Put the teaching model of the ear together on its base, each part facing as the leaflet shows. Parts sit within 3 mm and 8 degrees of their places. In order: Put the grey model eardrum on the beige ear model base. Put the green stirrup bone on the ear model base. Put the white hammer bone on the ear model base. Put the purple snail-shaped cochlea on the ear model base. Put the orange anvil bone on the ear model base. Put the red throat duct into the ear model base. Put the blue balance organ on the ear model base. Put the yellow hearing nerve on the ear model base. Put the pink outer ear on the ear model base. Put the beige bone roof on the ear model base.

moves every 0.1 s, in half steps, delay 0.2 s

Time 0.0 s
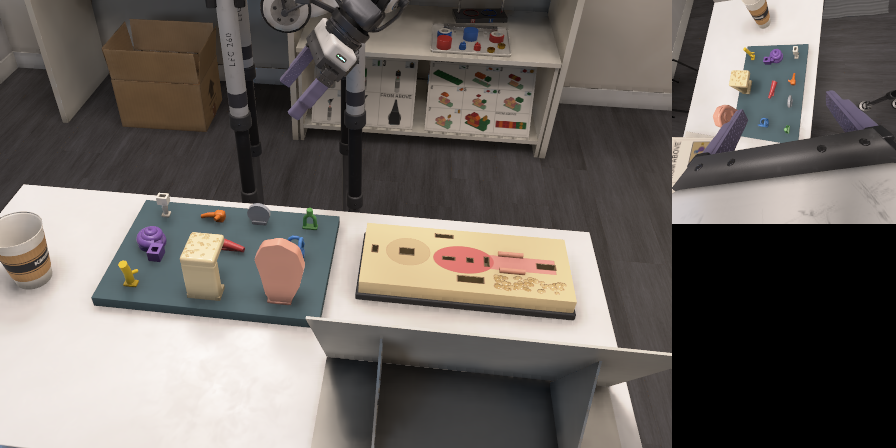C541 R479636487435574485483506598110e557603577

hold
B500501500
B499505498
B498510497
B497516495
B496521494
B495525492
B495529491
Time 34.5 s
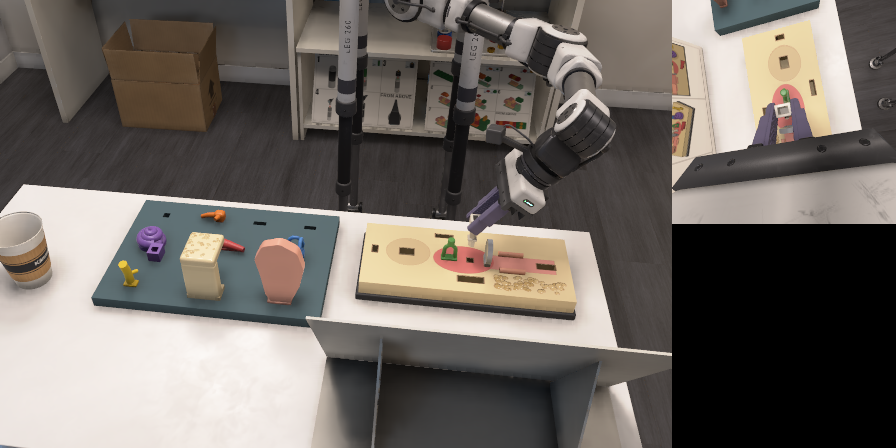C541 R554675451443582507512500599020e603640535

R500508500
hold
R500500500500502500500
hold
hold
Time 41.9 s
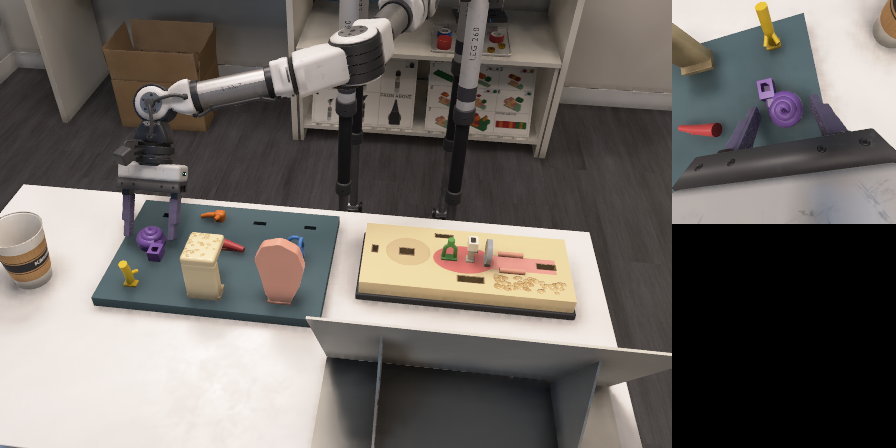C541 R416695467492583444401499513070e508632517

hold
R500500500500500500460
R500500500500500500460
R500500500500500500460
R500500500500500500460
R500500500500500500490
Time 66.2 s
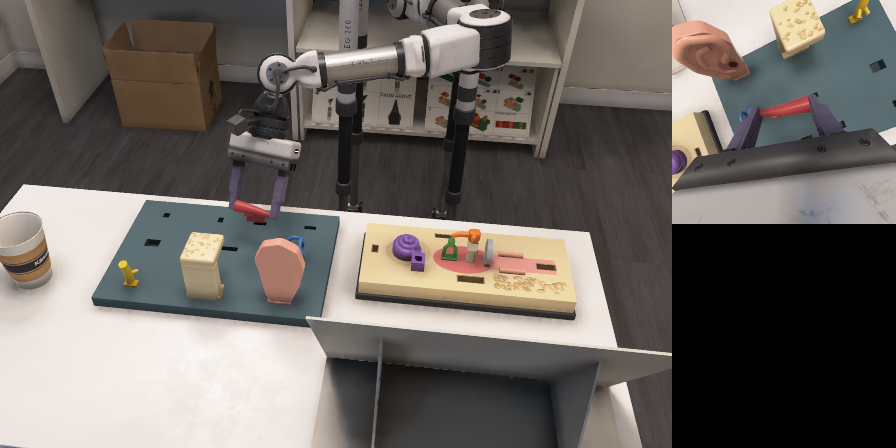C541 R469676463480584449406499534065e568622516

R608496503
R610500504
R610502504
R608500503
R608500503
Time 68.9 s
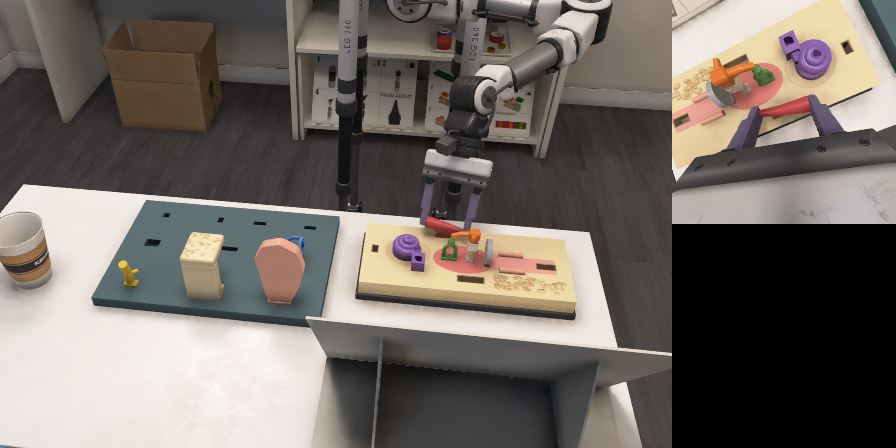C541 R546688465480583448406499534065e621633559

R500512500
R500512500
R500508500
hold
hold
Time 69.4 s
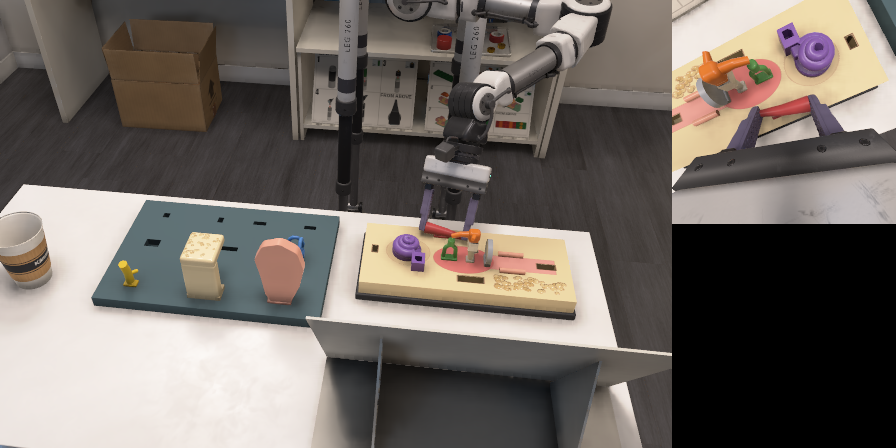C541 R546691465481583448406499534065e621634559

R500500500500500500500
hold
hold
hold
R500500500500500500510
R500500500500500500508
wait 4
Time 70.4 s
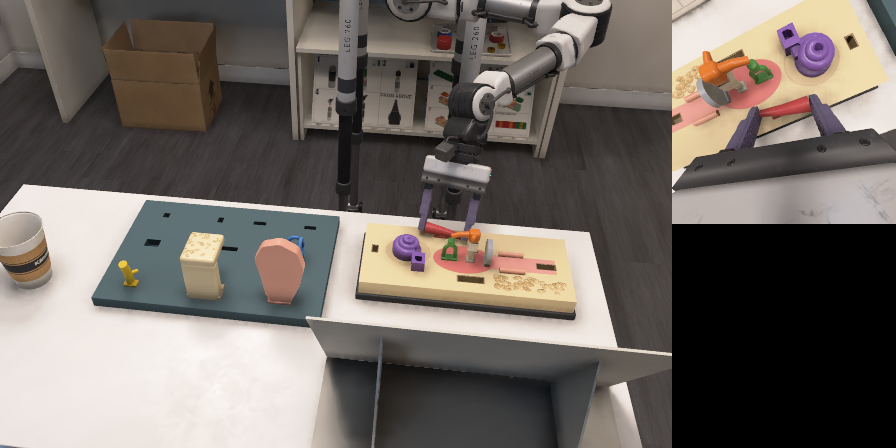C541 R546691465481583448406499534073e621634559

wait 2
R500494500
R498482500502500500500
R494458499502504500500
R488440498500510500500
R469444495500522500500
R450456490500532502477
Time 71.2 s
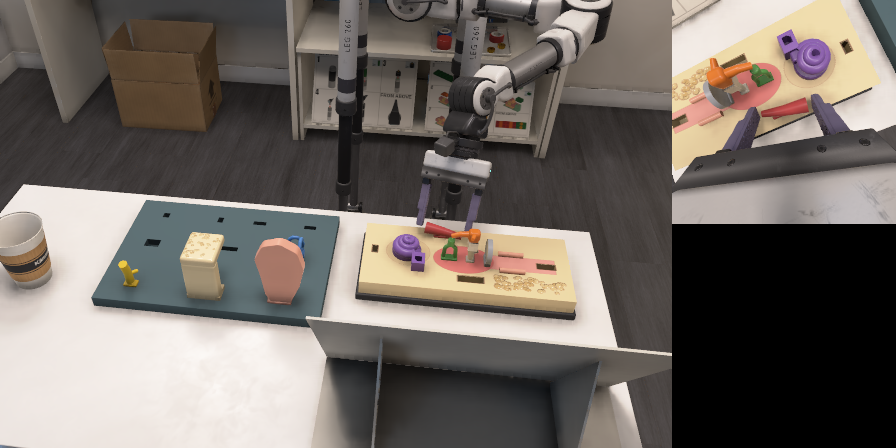C541 R545685465480584449407499536073e621629559

R437470488500536502500
R438480490500536500500
R438488492500536500500
R438490490498538500500
R436494490498538500500
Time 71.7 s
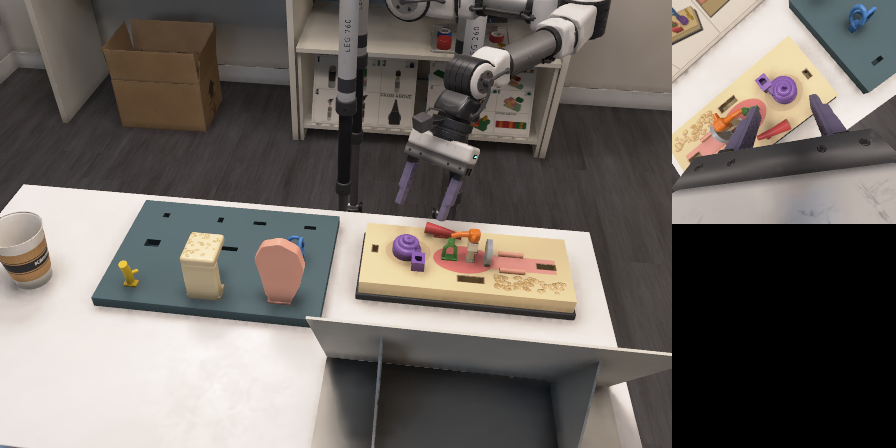C541 R530676463465583457422499562054e615629550

R436496492500536502500
R438498492500536502500
R440500492500536500500
R438500492498536500500
R438502492498536500500
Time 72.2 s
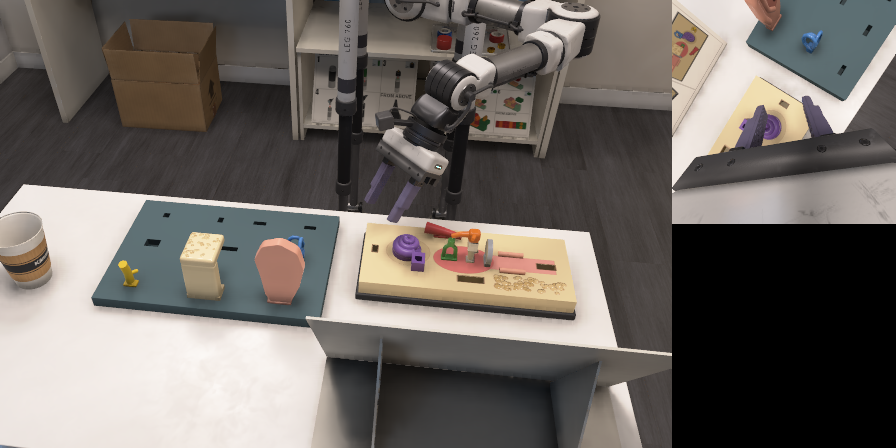C541 R515674461453583470444499583050e608632541

R440504492500536500500
R440504494500536502500
R440506494500536502500
R440508492500536500500
R440512494500536500500
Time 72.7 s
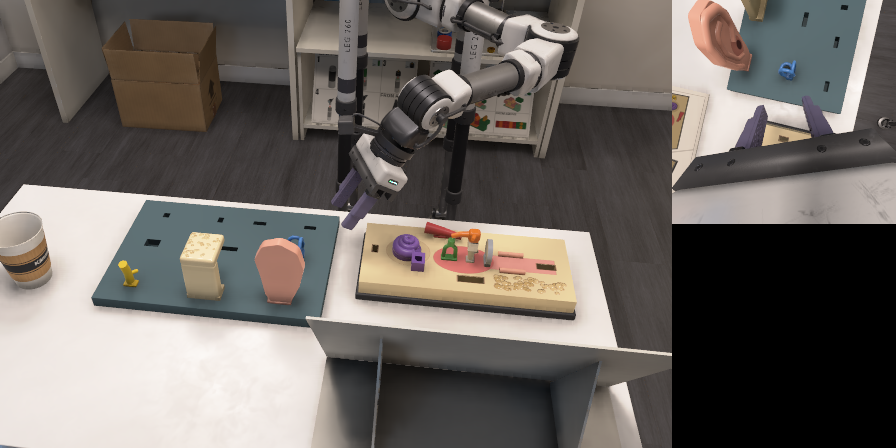C541 R497675459444582489479499598050e593638527

R444516495498534500500
R457524495498528500500
R467528495500522500500
R481528497500514500500
R494524499
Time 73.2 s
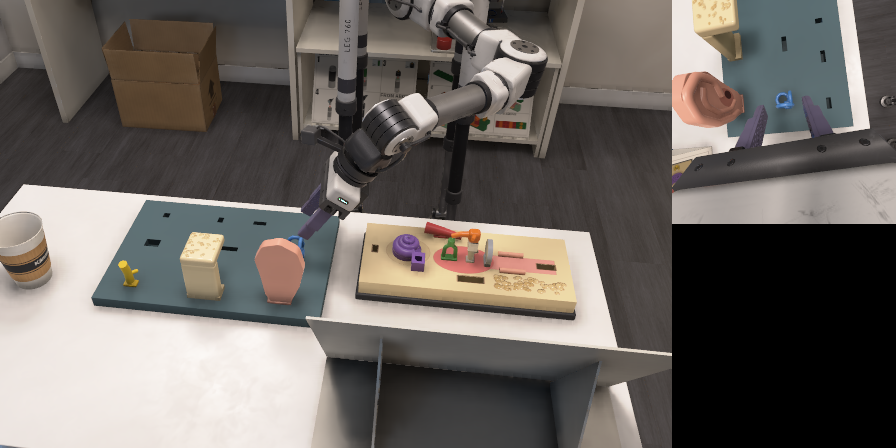C541 R484679458443582505507499600050e580641520

R500514500
R502508500
hold
hold
hold
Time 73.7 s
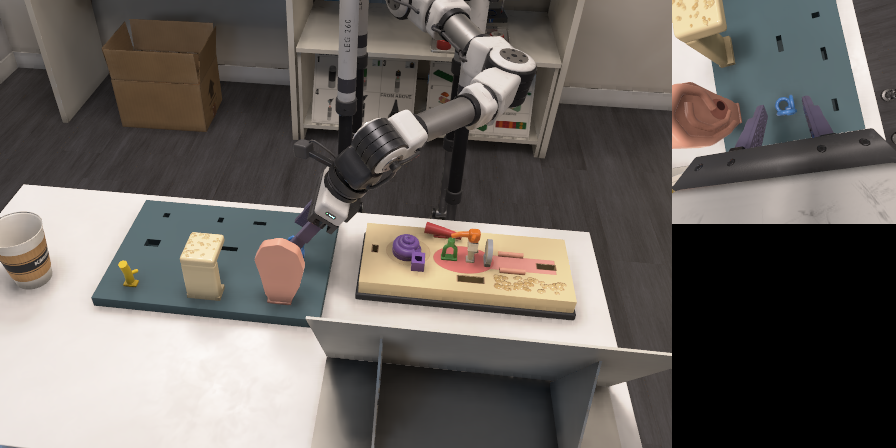C541 R481684457443582508513499599050e576643518

R500510500
R500522500
R500532500500502502500
R500534500
R500528500500500500500
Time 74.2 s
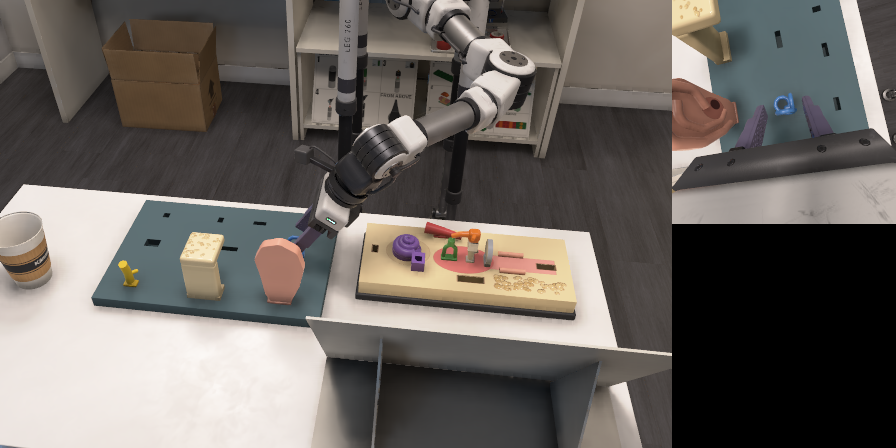C541 R482688457443582508514499599050e576646519

R500518500
hold
hold
R500500500500500500460
R500500500500500500460
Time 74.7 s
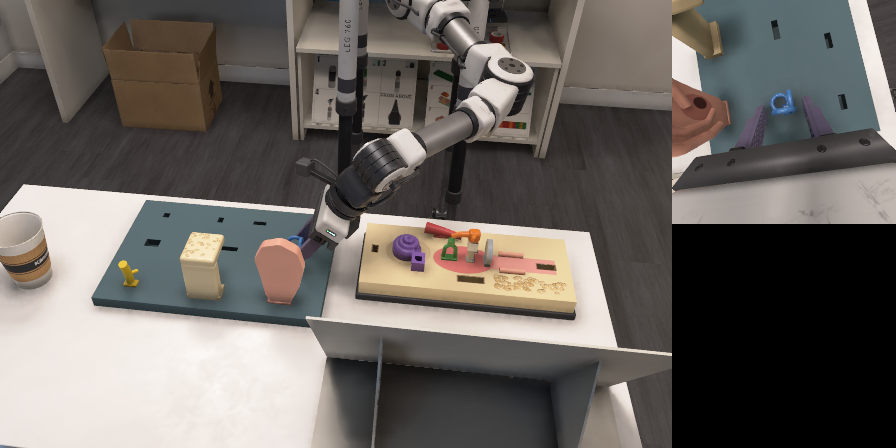C541 R481693457443582509514499599050e576648519

R500500500500500500460
hold
hold
hold
hold
R500500500500500500460
R500500500500500500490
R500500500500500500490
R500500500500500500490
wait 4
R500490500
R500476500500498500500
R504452497500492500500
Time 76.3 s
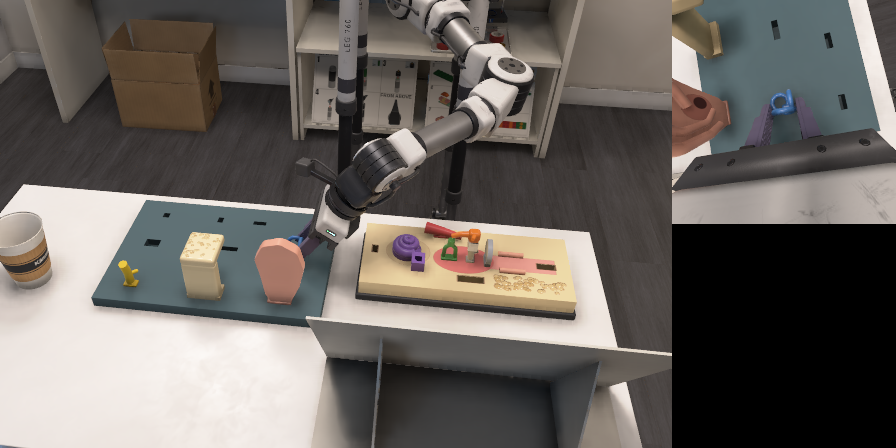C541 R482692457443582509514499599033e576648519

R508434497500484500500
R519430495500474500500
R531436491500466500500
R539450488500464502500
R541464489500462502500
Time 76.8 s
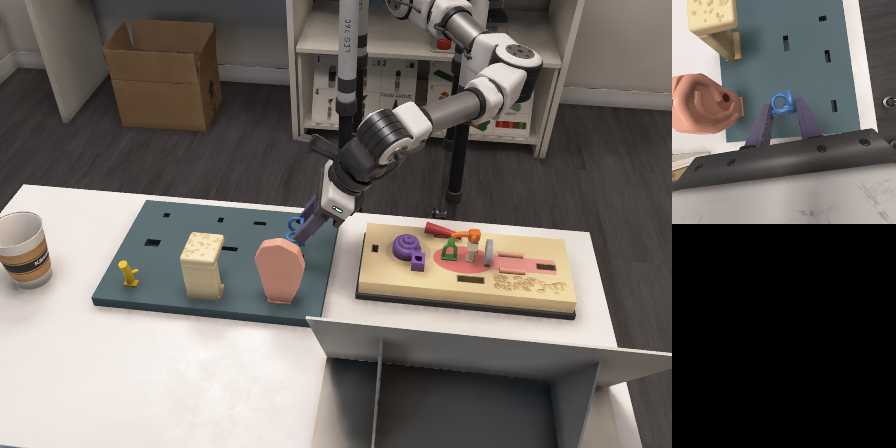C541 R485678456443582500499499600033e582639521

R543476489500462500500
R543482489500462500500
R543488489500464500500
R545492491500464500500
R547494490500462500500
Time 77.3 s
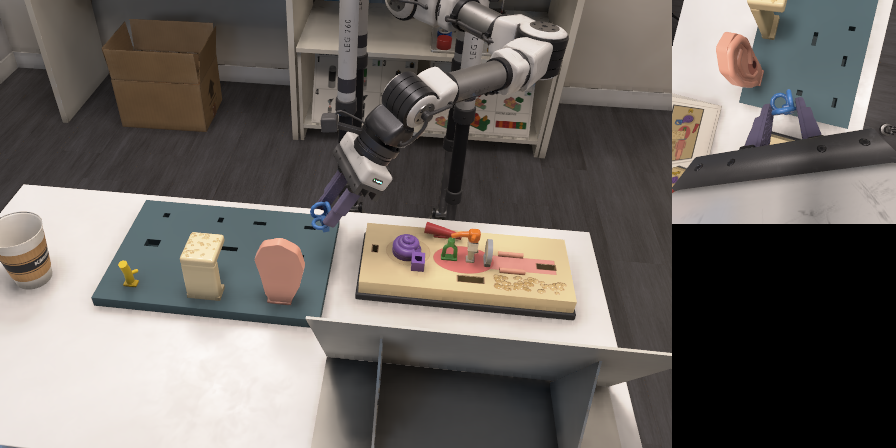C541 R496670453446582480464499593033e593632528

R547496490498462500500
R545498491500464498500
R547500490500462498500
R547500490500462500500
R547502490500462500500
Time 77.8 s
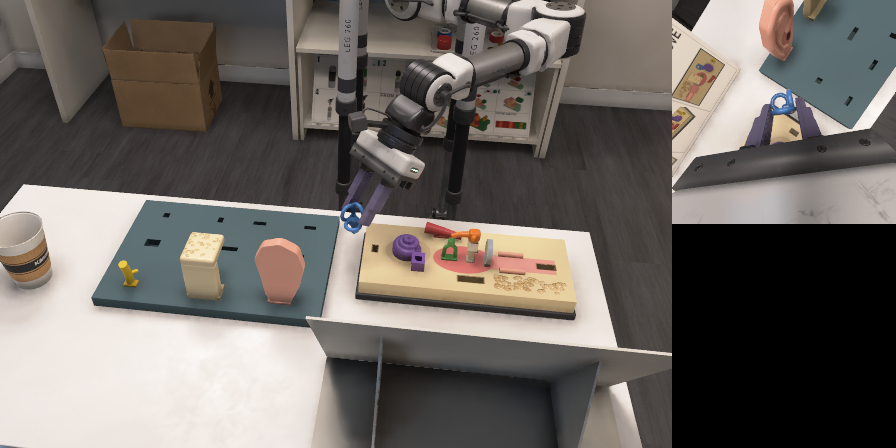C541 R508669450457582463435500576033e601625534

R547502490500462500500
R545502493500464500500
R547504492500464500500
R547506492500462500500
R547510492500462498500
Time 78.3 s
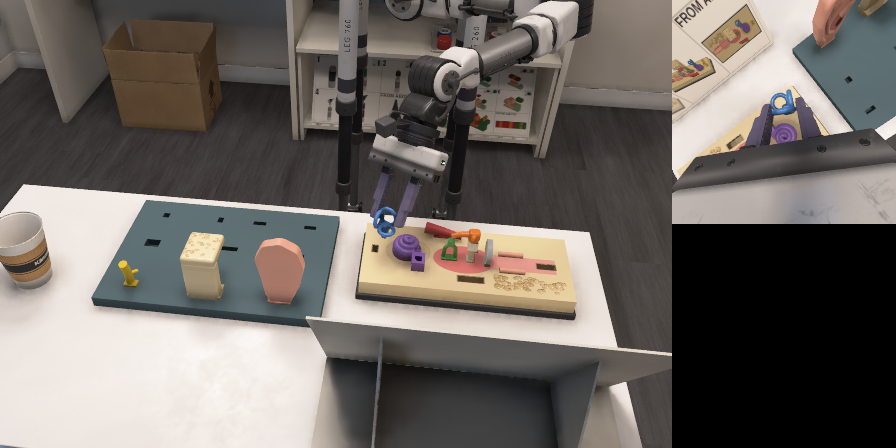C541 R519669448470582451414499551033e604620538

R545512493500464498500
R539516494500470500500
R530522497500476500500
R518524499500484500500
R506522499
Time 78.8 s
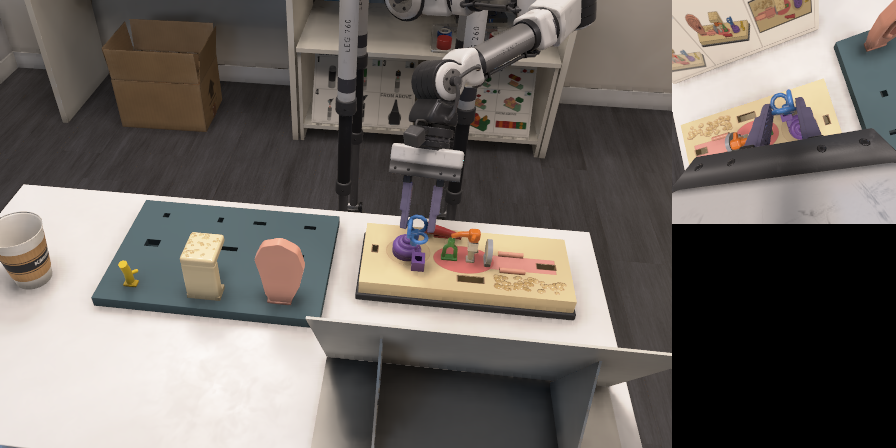C541 R532673446489582444402500519033e605617540

R500516500500498500500
R500508500
hold
hold
R500500500
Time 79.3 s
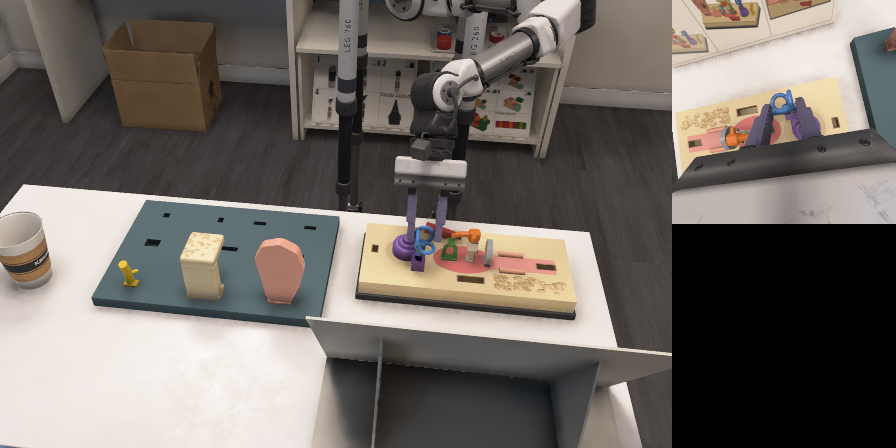C541 R534677446492582443401500513033e605619539

R500504500
R498510498502500502500
R498512498
R500512500
R500512502
R500512500
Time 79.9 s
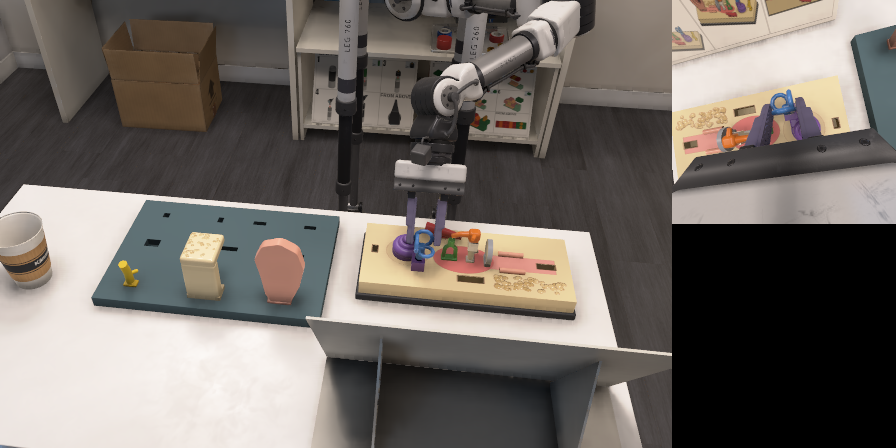C541 R533679445492583444401499513033e605620539

R500512500
R500512500
R500512500
R500510500
R500506500
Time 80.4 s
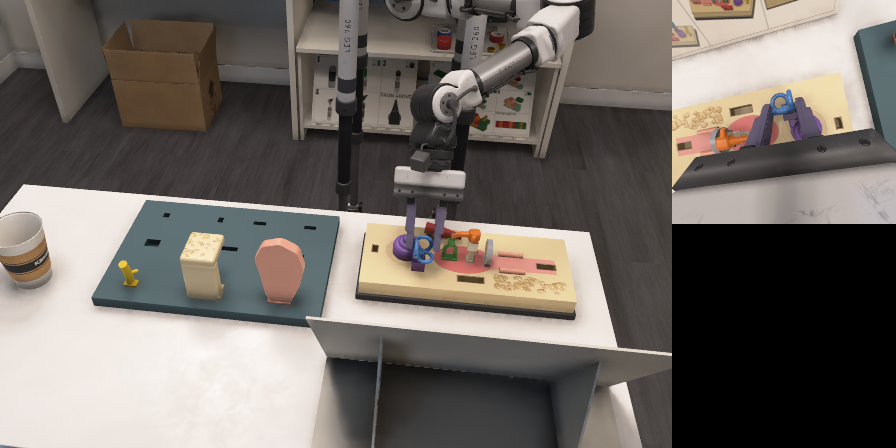C541 R533683446492583444401499513033e605622539

R500506500
hold
hold
R500500500500500500500
hold
hold
hold
R500502500500500500510
R500502500500500500508
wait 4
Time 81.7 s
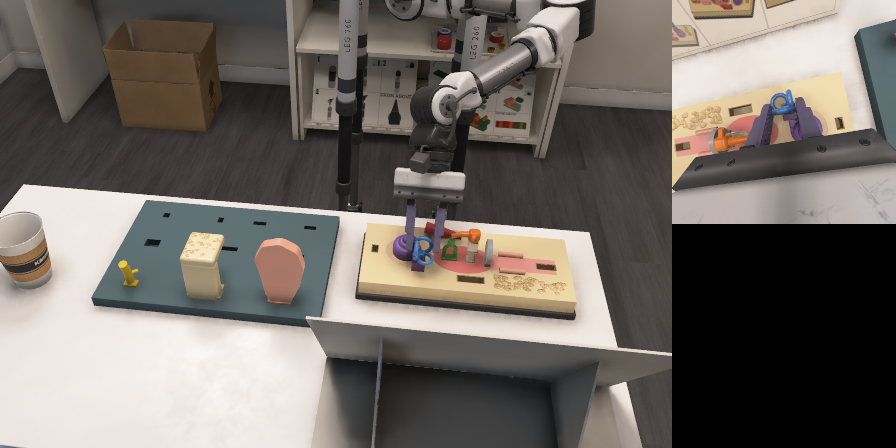C541 R534683446492582444401499513038e605622539

R500498498
hold
hold
R500490500
R498478500
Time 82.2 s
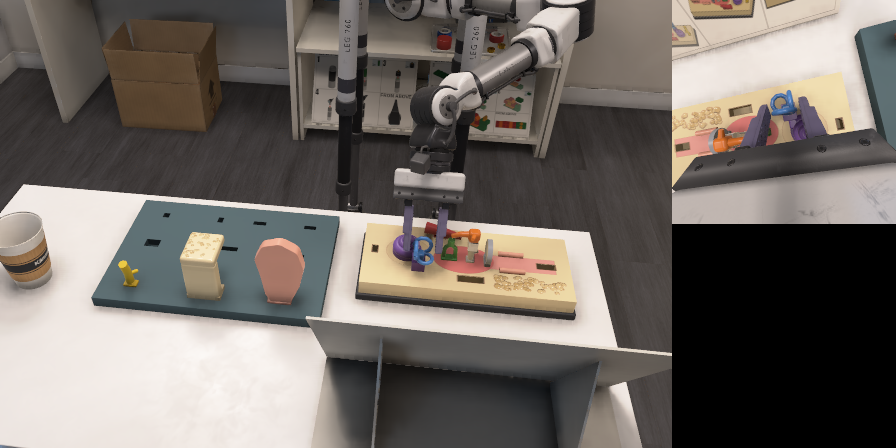C541 R533683445492582444401499513041e605622539

R496456501
R488436500
R455434497500504500500
R418448495500506500490
R395468493500506502500
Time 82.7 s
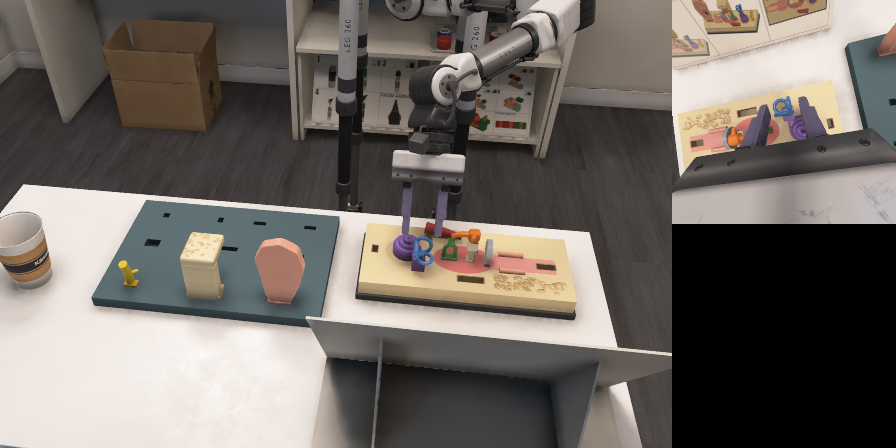C541 R531672445491582444401499514041e604618539

R391480491498506502500
R390488494498508502500
R388494494498508502500
R388498494498506502500
R387500492498506502500
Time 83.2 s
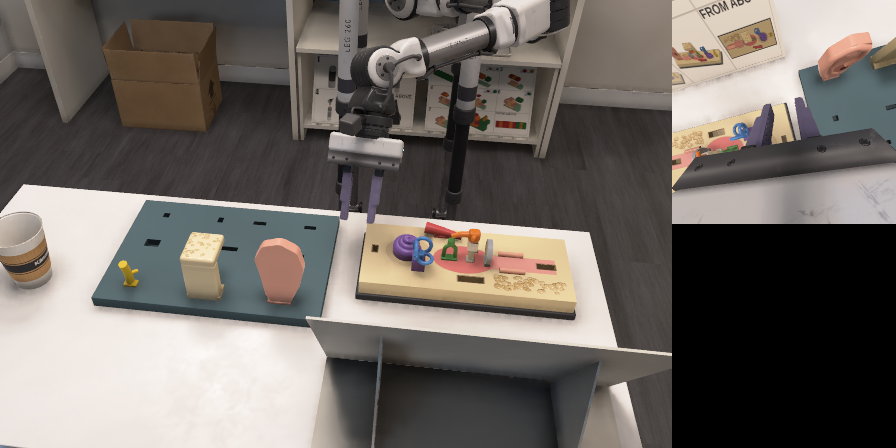C541 R503665444486582444402497520031e589614528

R387500492498506502500
R388500494498508502500
R390500494498508502500
R390500494498506502500
R388500494498506502500
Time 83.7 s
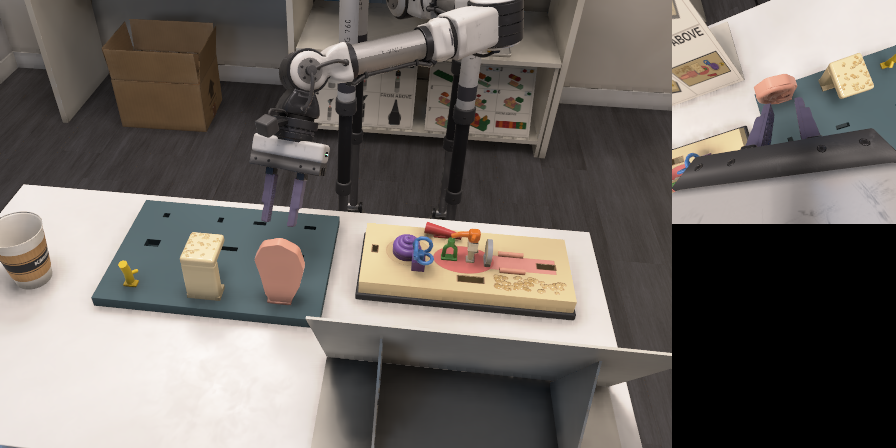C541 R470665442481581445404496527031e562616516

R388500494498508502500
R390500494498508502500
R390502494498506502500
R388506494498506502500
R390514494498508502500
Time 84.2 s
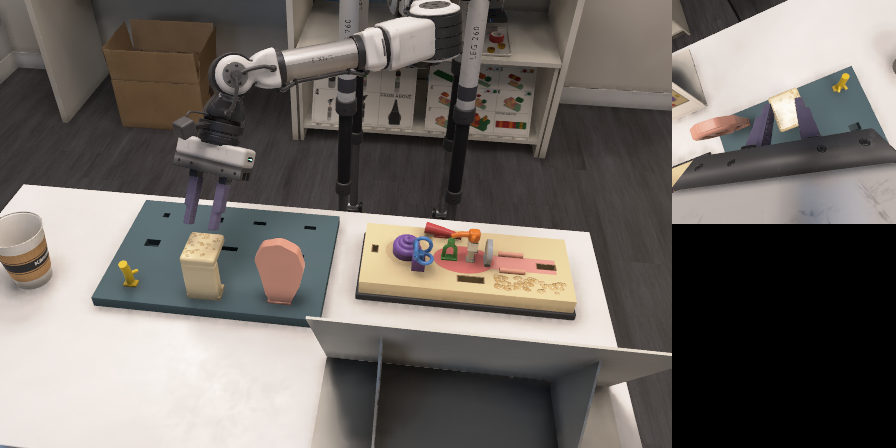C541 R443665441477581446405494532031e541619513

R393526493498508502500
R404538493498506502500
R428550495498504502500
R457554497498504500500
R481544497
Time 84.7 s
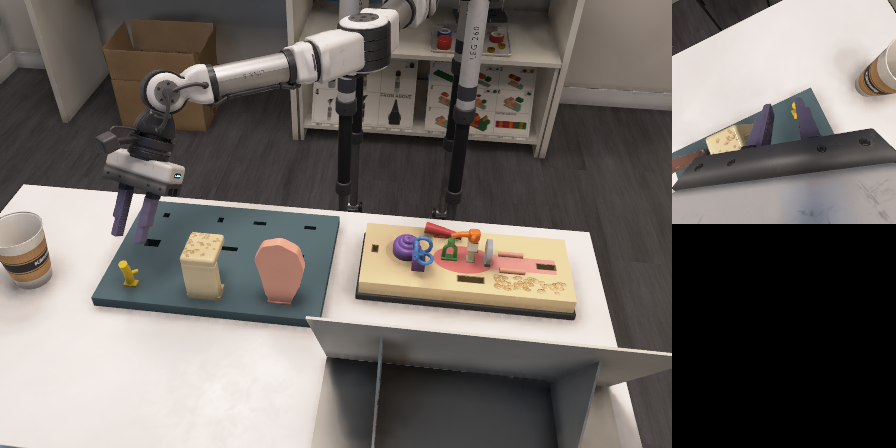C541 R415672440472580447408493538031e511626517

R494530499
R502518498
hold
hold
R500500500
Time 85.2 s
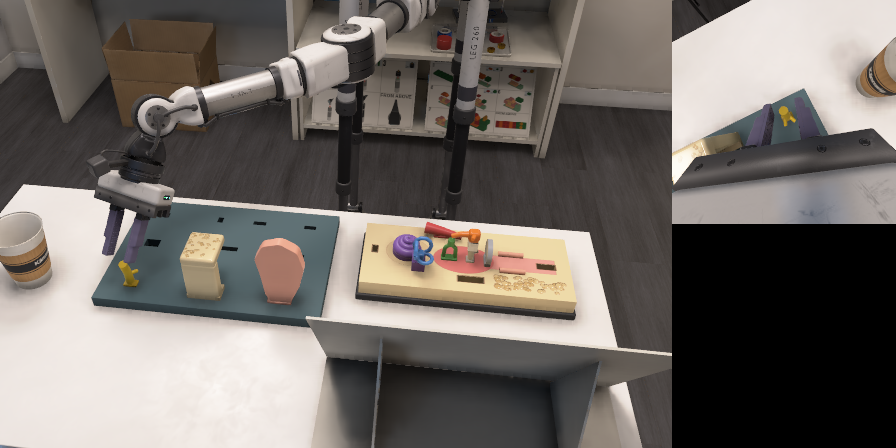C541 R411681439472580447408493539031e504632519

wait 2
R500510500502500502500
R500522502
R502532500502498502500
R502534500
R500526500
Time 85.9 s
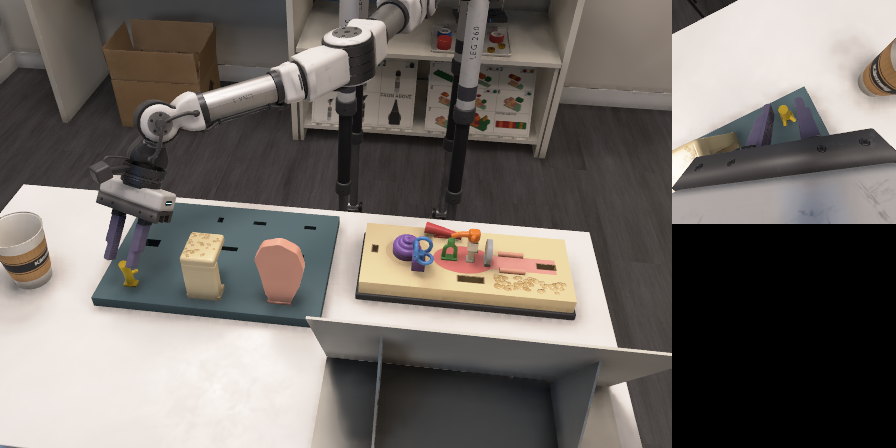C541 R411684440471580448408492539031e505633519

R498516500
hold
R500502500
R500500500500500500470
hold
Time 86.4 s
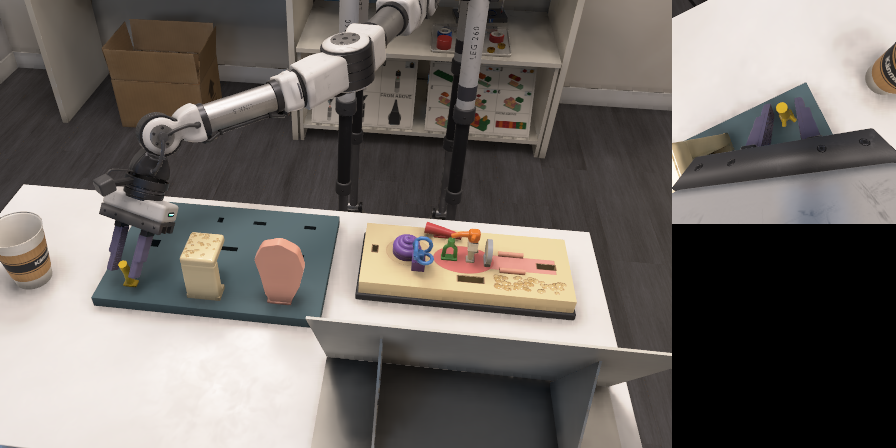C541 R411689439471580448408492538031e504636519

hold
hold
hold
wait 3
R500490500
R502476500
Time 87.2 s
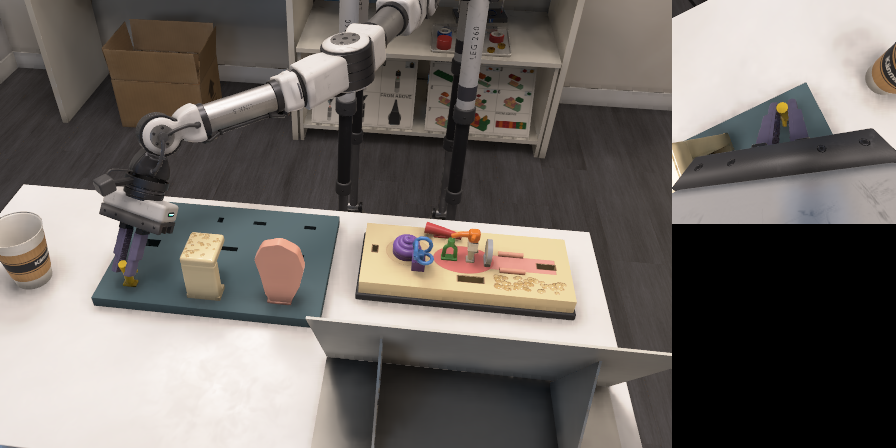C541 R411689439471580448408492538013e504636519

R502452502500504500500
R506430501500508500500
R521416505500516500500
R537410506500522500500
R558420509502528500500
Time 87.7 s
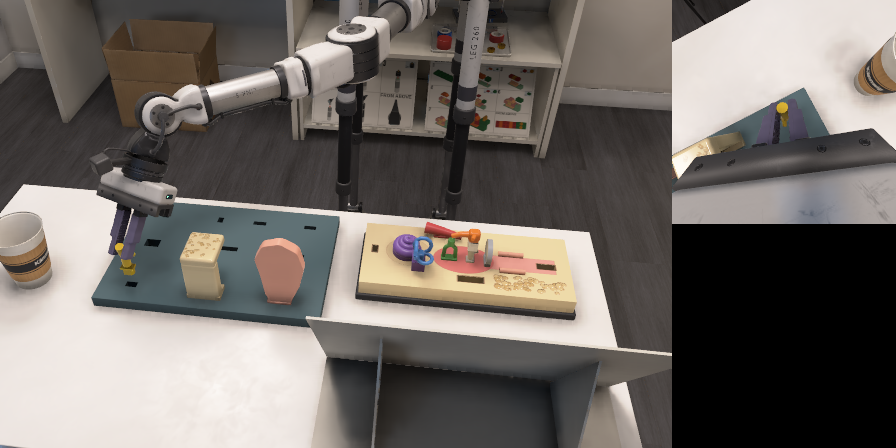C541 R413675440468580449410492544013e509629517

R573436514502534500500
R583456515500538500500
R586472516500538500500
R586484518502538500500
R588494518502538500500
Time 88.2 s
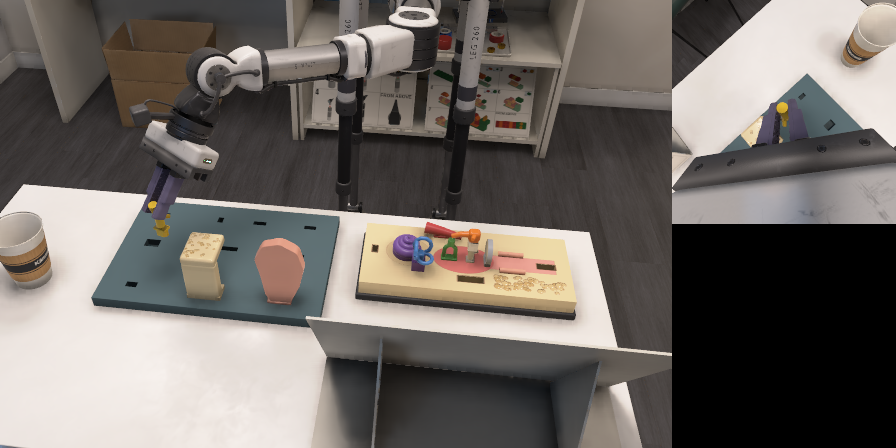C541 R430660443455580459425492566013e531623512

R590500516502540500500
R590502516502540500500
R588502518502538500500
R588502520500538500500
R590504520500540500500
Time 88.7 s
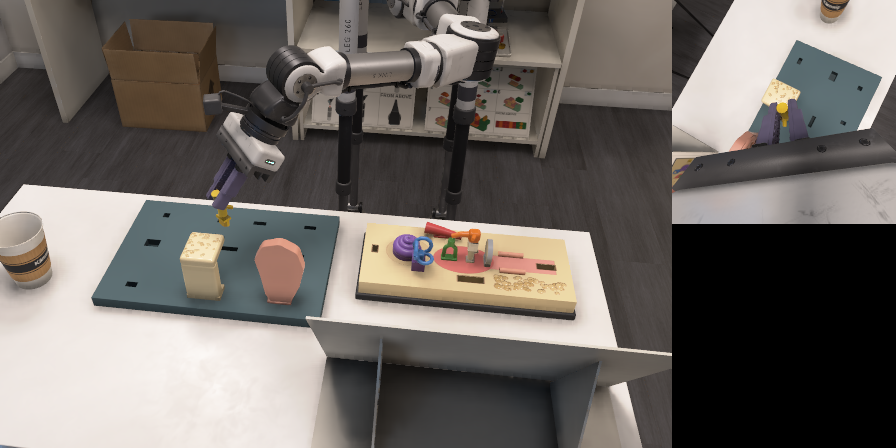C541 R454658447444580477453492588013e556628513

R592504517502540500500
R590504518502538500500
R590504518502538500500
R592506517502538500500
R594510519500540500500
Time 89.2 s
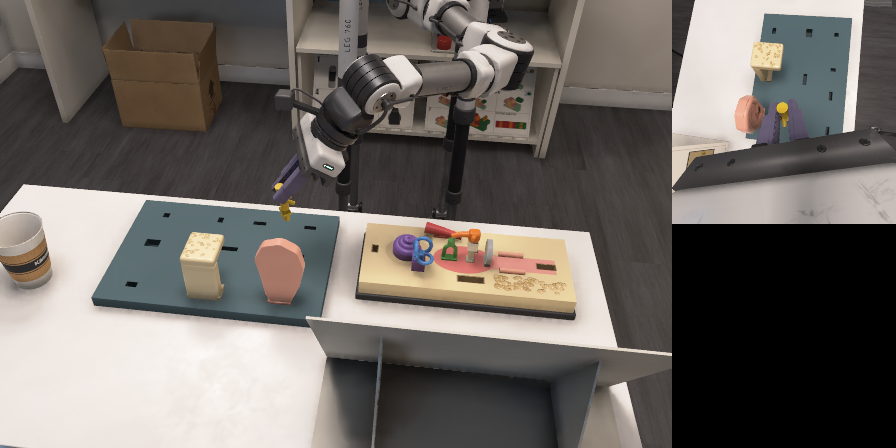C541 R478658452439579497486493599013e572634516

R594518519500540500500
R592528517502538500500
R588544516502536498500
R580558515502534498500
R557564511500526500500
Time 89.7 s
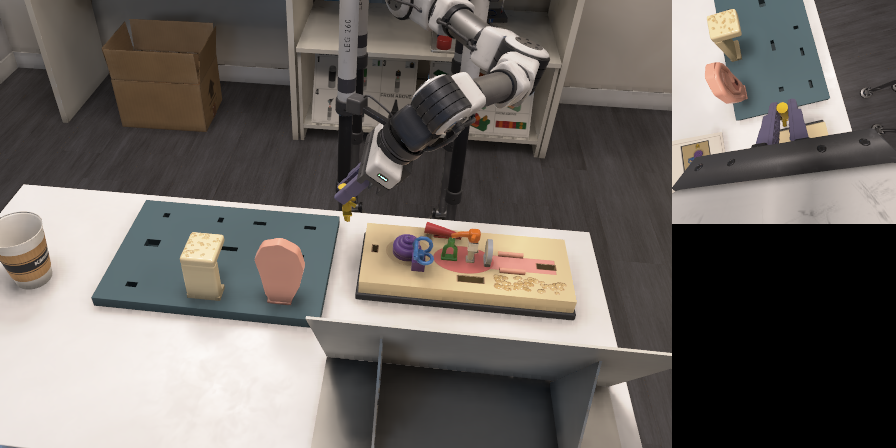C541 R505664457443579520524493597013e582640521

R530562507500518500500
R513548504
R504530501
R502516500
R500508500500502500500
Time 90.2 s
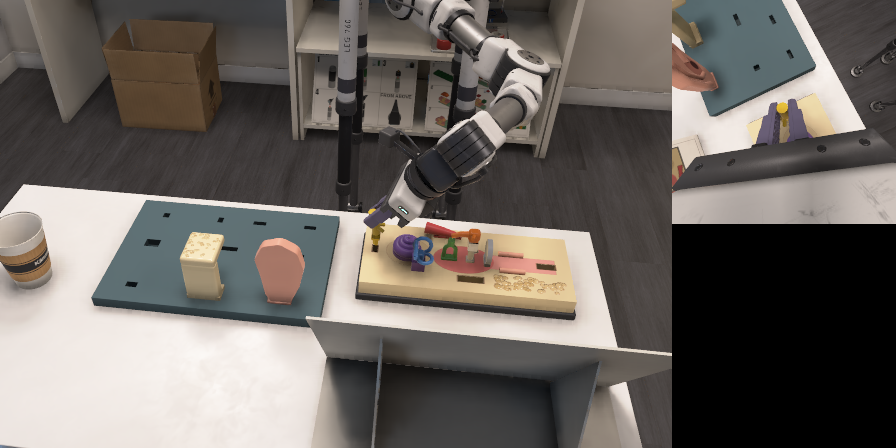C541 R513677459446579528538493592013e584646522

hold
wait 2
R500502500
R498504502
R498508502500498500500
R498510500
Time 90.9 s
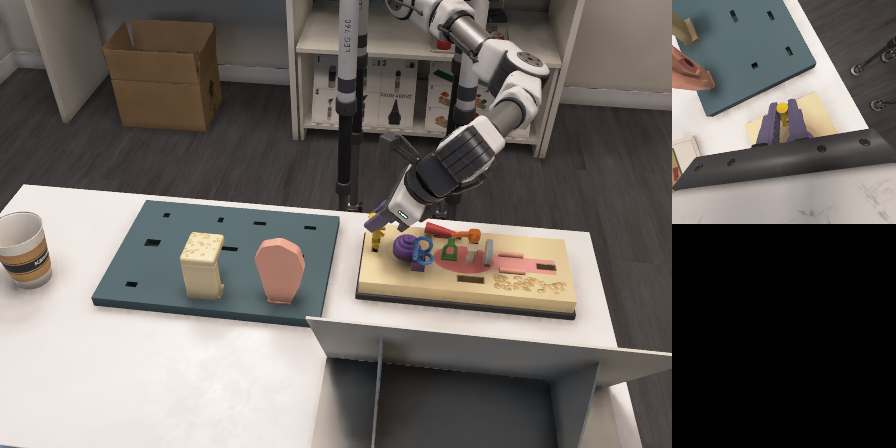C541 R513679459446579529538493592013e583647522

R500510500
R500510500
R500512500
R500512500
R500512500
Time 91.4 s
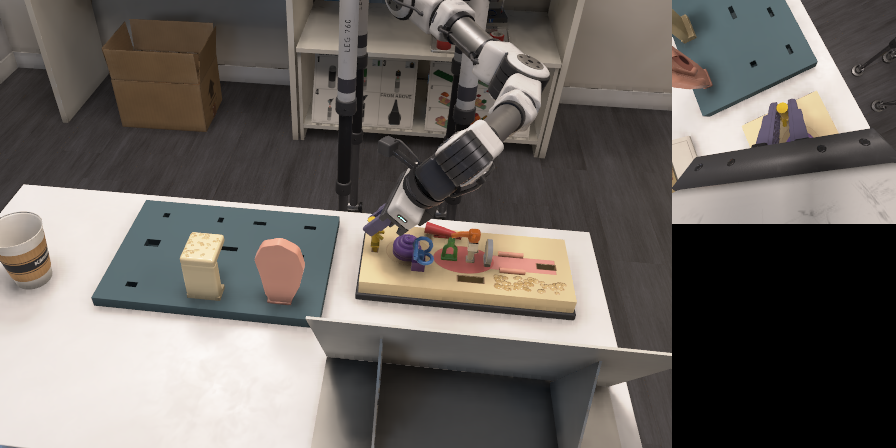C541 R513681459446579528538493592013e584648523

R500510500
R500510500
hold
hold
R500506500502500500510
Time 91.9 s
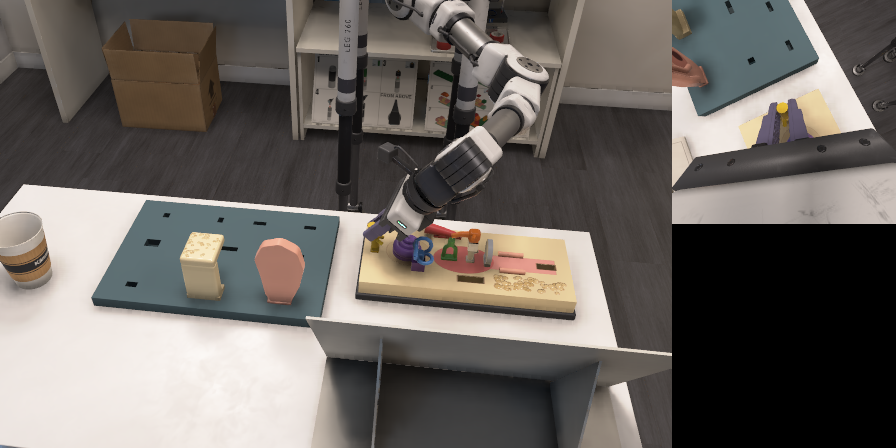C541 R513684459446579528538493592013e584650523

R500506500502500500508
hold
hold
hold
R500498500
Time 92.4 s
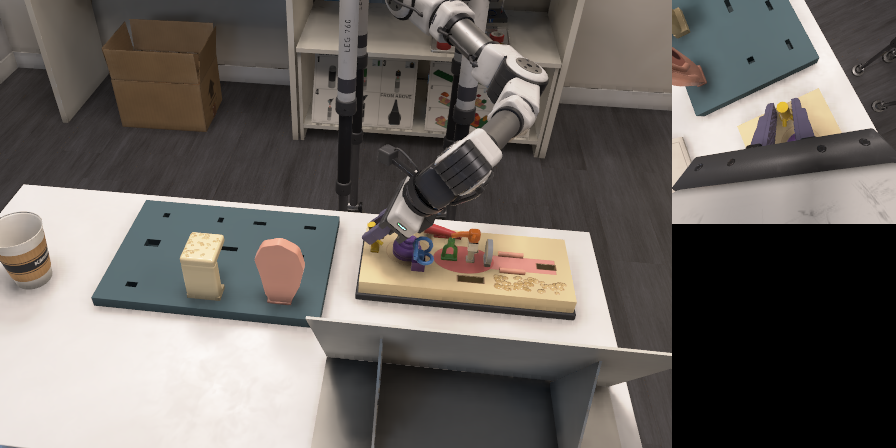C541 R513685459446579529538492592021e584650523

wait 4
R500490500
R500474500
R498452498498494500500
R495436497498488500500
R491426491496478499500
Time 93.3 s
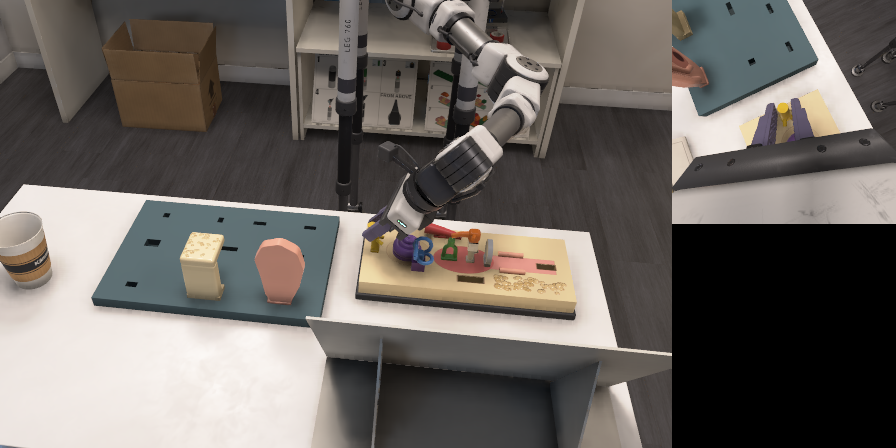C541 R513681459446579528537492592021e584647523

R483426484496468499540
R477438481494462499540
R474452478494462499540
R472464476494462499540
R470474477495462497540
